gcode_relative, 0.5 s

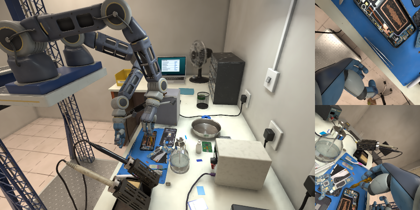R 646 -100 103, 0 -11 -99, -26 -96 11, 2, tips 14 34 103, 20 49 105, 4 47 104, -9 32 49. L 487 -124 23, 15 -94 -31, 10 -30 95, 13, tips 14 -21 91, 14 -58 91, 6 -36 62, -9 -34 55. Camera 813 -630 516, -21 87 -45, 98 20 -6

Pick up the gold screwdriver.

T1 G91 G1 X-0.5 Y0.1 Z-1.6 A0.0 B0.0 C0.0 S0.0
